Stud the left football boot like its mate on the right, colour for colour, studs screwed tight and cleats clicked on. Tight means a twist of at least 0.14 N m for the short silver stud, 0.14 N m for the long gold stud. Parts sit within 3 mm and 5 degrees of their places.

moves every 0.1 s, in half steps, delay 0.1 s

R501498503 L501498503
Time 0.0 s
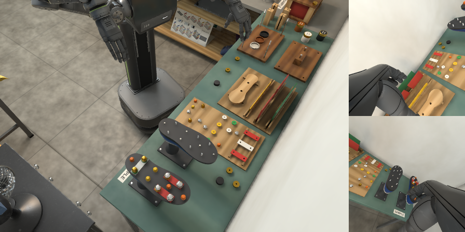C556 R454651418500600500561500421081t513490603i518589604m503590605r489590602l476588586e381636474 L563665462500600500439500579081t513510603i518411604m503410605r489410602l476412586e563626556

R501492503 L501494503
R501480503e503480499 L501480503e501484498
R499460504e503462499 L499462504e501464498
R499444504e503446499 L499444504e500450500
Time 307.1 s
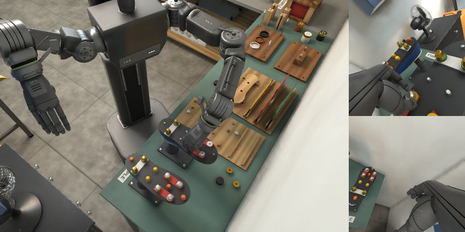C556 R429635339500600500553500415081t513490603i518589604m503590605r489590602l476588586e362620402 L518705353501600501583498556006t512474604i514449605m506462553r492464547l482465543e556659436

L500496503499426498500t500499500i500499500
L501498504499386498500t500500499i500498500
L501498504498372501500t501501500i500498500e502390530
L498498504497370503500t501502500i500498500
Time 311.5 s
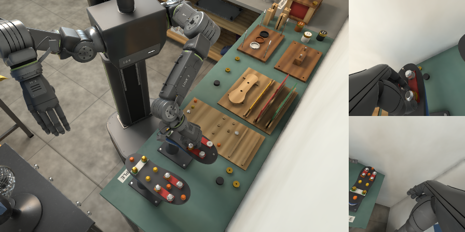C556 R429635339500600500553500415081t513490603i518589604m503590605r489590602l476588586e362620402 L518705353500600500402500521009t513476604i513445605m505464562r492467555l482467550e524635424

Lt501488496m500500497r500500497
Lm500500497l501500498
L500498503500514500500t501487496i501511496m500500497r500500498
L500500503501550502500r500500498l500500498e558506518
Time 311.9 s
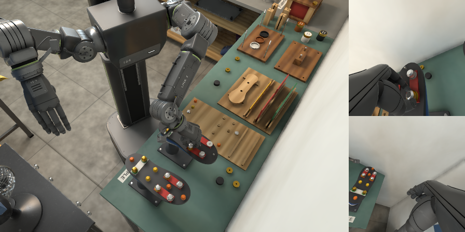C556 R429635339500600500553500415081t513490603i518589604m503590605r489590602l476588586e362620402 L518704353500600500401500517005t513473603i514448605m505464558r492467553l483467547e522635424

L500498503501588502500m500500497r500500498l500500498e600514533
L500498503500612503500
L500498503498620501500t500489497i502512496m500500498r500500498l500500498
L500498503498624501500
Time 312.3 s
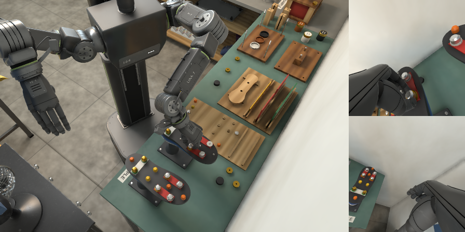C556 R429635339500600500553500415081t513490603i518589604m503590605r489590602l476588586e362620402 L518705353500600501416499554004t513472604i513447605m505464555r492467550l483467545e535635428

L500498503498626501500t500488496m500499499r500499498l500499499e588514553
L500498503498626501500
L500498503498626501500
L500498503497624503500
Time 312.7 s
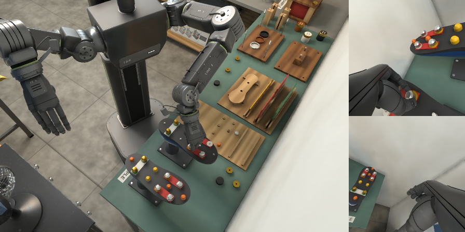C556 R429635339500600500553500415081t513490603i518589604m503590605r489590602l476588586e362620402 L518705353501600502471499596005t513473604i513447605m505463553r492466548l482466544e550637437

L500498503497624503500m500499499r499499499l500499499
L501498502497624503500
L498498501497610503500
L498498501497576503500
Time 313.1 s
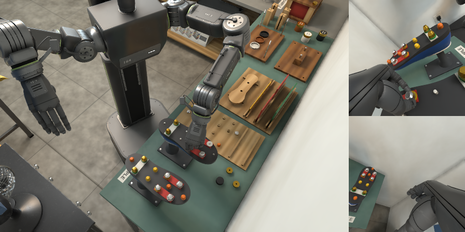C556 R429635339500600500553500415081t513490603i518589604m503590605r489590602l476588586e362620402 L518705353501600502540498592005t512473604i513447605m505462553r492465547l482465543e559649441

L498498501497524503500t500493498i501507498r500499500
L500498503499464498500t499498500i500501500r501500500e501464510
L498498504500416497500t499500500i500498500r500501500
L498498504500390497500t500500499i500498500
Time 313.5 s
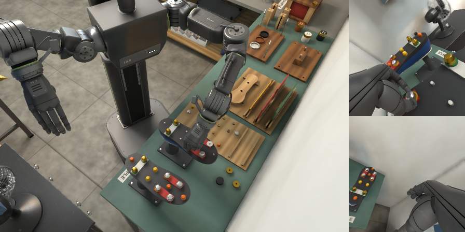C556 R429635339500600500553500415081t513490603i518589604m503590605r489590602l476588586e362620402 L518704353500600500560500580007t513474604i513448605m505462552r492465547l482465543e559655440

L498498504497380500500t501501500i500497500r499500500
L503498503497378500500t501501500
L503498503497376500500e441458466
L504496502496374498500
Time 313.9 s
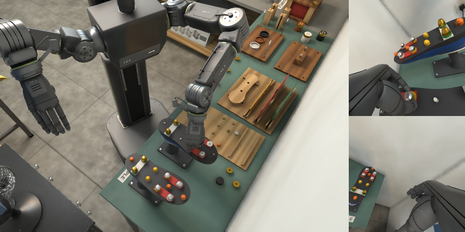C556 R429635339500600500553500415081t513490603i518589604m503590605r489590602l476588586e362620402 L517705353500600502500498600010t513476604i513444605m505462552r491465547l482465543e554640439

L501496502497374497500t500502500m500501502r500500501l500500501e420486448
L501496502497374497500e406488444
L501496502499374496500m500501504r501501502
L501498504500374497500t500501500i500499500m500500505r500501505l501502503e385502444
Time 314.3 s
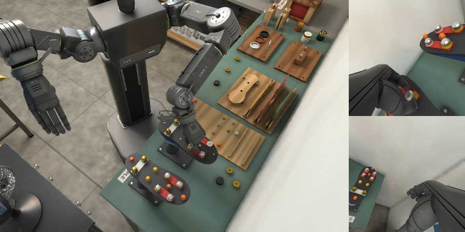C556 R429635339500600500553500415081t513490603i518589604m503590605r489590602l476588586e362620402 L518705353499600501434499575011t513477604i513444605m505463554r491465548l482465543e542636432

L500498506500390497500t500501500m500501505l500501503e377494453
L497496505500426497500m500500504l500501505
Lt500501500m500501503r500500502
Li500499501m500500502r500500502l501501502
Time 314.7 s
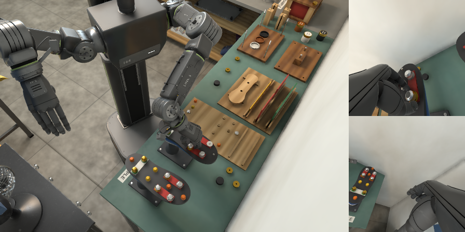C556 R429635339500600500553500415081t513490603i518589604m503590605r489590602l476588586e362620402 L518705353500600500403500522012t512478604i513443605m505464560r491467553l482467547e525635425

Lm500500502l500500501
Lr500500501l500500501
hold
Lr500500501
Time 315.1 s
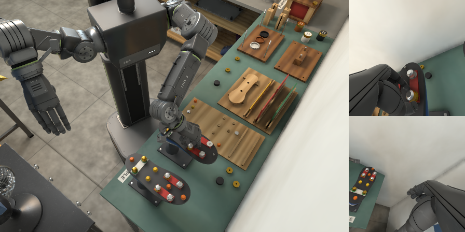C556 R429635339500600500553500415081t513490603i518589604m503590605r489590602l476588586e362620402 L518704353500600500401500517013t512479604i513442606m506464562r491467555l482467550e523635424

hold
L503500503
hold
hold
hold
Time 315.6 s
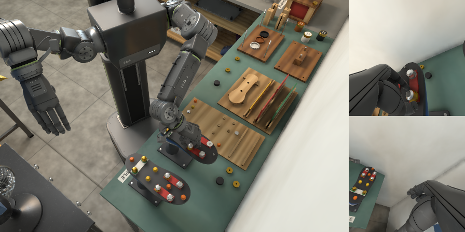C556 R429635339500600500553500415081t513490603i518589604m503590605r489590602l476588586e362620402 L518705353500600500401500517013t512479604i513442606m506464562r491467556l482467550e523635424

L501498502i500503500
Lt500497501i500505500
L501496502498502501500
Lt500498500
L501498504t501491498i501511497m500500499r500500499l501500499
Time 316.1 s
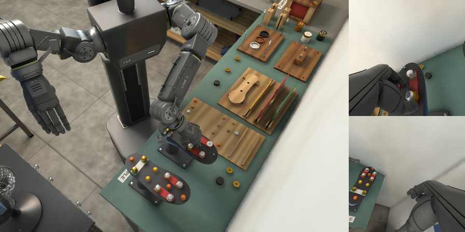C556 R429635339500600500553500415081t513490603i518589604m503590605r489590602l476588586e362620402 L518704353500600500401500517010t512477605i513445606m506464562r491467556l482467550e523635424

L501498504500504500500t500498500i500501500m500499500r500499500l501500500
L500498503500514500500
L500498503500526500500m500500501e528502508
L501500504500534500500i500501499e540506510
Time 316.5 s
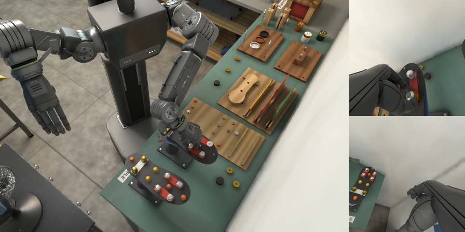C556 R429635339500600500553500415081t513490603i518589604m503590605r489590602l476588586e362620402 L518704353500600500402500520009t513476605i513446606m506463562r492466555l482467550e524635424

L501500504500536500500t500498499e549514511
L501500504500538500500i500502499
L500498503500538500500
L500498503498538501500
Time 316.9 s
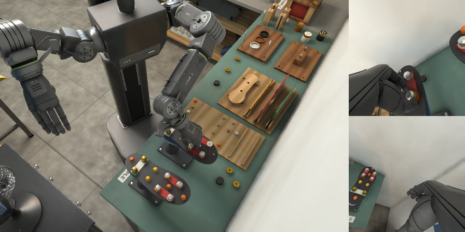C556 R429635339500600500553500415081t513490603i518589604m503590605r489590602l476588586e362620402 L518704353500600500408500539008t513475605i513446605m506463563r492466556l482467550e531636426

L500498503498538501500t500494499i501505499m500500499
L503498503498538501500t501487496i502513496m500500497r500500498l500500498
L503498503500538500500t501480493i503519493
L503498503500538500500t501483494i503516494m500500497r500500498
